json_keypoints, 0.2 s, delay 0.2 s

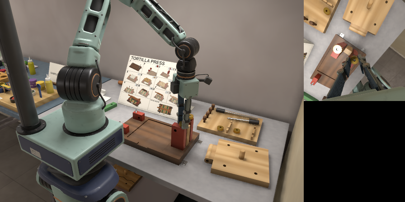R 297 -234 1007, 0 0 -100, -64 -77 0, 28. Base. Camera -441 -556 1500, 75 47 -45, 53 -85 0
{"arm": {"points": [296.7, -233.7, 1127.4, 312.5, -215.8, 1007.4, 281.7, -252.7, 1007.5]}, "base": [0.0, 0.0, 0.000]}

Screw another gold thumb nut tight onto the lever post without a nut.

{"arm": {"points": [296.2, -233.8, 1126.4, 311.6, -209.3, 1006.3, 281.5, -259.1, 1006.4]}, "base": [0.0, -0.1, 0.000]}
